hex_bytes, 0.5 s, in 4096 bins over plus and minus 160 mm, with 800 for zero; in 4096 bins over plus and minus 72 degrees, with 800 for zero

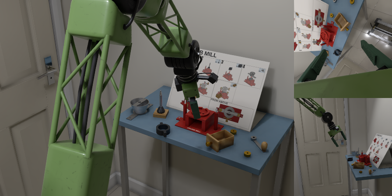R 147 591 1124, 22 89 39, 5 39 -92, 104. Base. Camera 832, -1 45 89, 100 3 0

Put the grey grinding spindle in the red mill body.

5B3374B2C7C5694ADB972800800800
